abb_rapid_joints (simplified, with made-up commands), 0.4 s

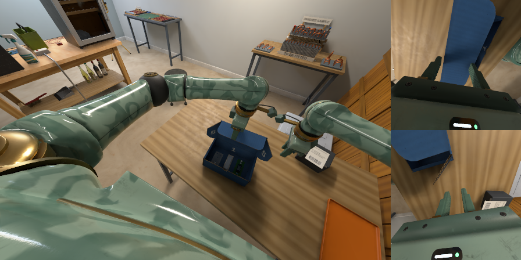R joints 79 33 -87 90 105 -100 2, 503 -161 204, 7 -1 -100, 100 -5 7, 26. L joints 79 16 -83 85 106 -109 13, 492 39 233, 10 0 -100, -100 2 -10, 66. Torso joints 432. Base. Camera 105 35 663, 55 29 -78, 46 -89 0
T_ROB_R: MoveAbsJ [78.6,32.6,-87.0,89.8,105.1,-100.2,1.8], v10, fine, tool0;
T_ROB_R: g_MoveTo 26.2;
T_ROB_L: MoveAbsJ [78.9,15.5,-83.2,85.3,105.8,-108.9,12.8], v10, fine, tool0;
T_ROB_L: g_MoveTo 66.1;
Set_torso [432.0];
Set_base [0.0,0.0,0.0];

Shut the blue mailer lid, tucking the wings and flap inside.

T_ROB_R: MoveAbsJ [78.0,32.4,-87.1,89.9,103.1,-99.4,1.5], v20, fine, tool0;
T_ROB_L: MoveAbsJ [83.1,18.6,-82.9,89.6,111.6,-112.0,15.5], v100, fine, tool0;
T_ROB_L: g_MoveTo 26.1;
